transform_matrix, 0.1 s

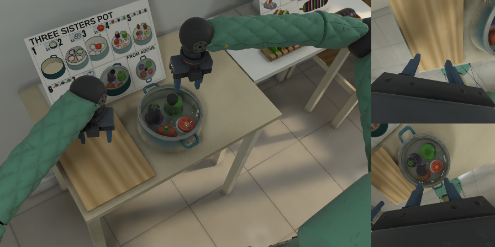R 643 154 1031, 1 0 -100, 2 -100 0, 52. L 565 441 962, 0 0 -100, -17 -99 0, 62. Base. Camera -20 449 1917, 50 -24 -83, -28 -95 10
right matrix: 1.000 0.017 0.007 0.643 0.017 -1.000 0.003 0.154 0.007 -0.003 -1.000 1.031; gripper: 0.052
left matrix: 0.986 -0.167 -0.001 0.565 -0.167 -0.986 0.000 0.441 -0.001 0.001 -1.000 0.962; gripper: 0.062
base: 0.000 0.000 0.000

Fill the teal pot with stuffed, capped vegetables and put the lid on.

right matrix: 1.000 0.017 0.005 0.636 0.017 -1.000 0.001 0.142 0.005 -0.001 -1.000 1.047
left matrix: 0.986 -0.167 -0.001 0.566 -0.167 -0.986 0.000 0.441 -0.001 0.000 -1.000 0.962
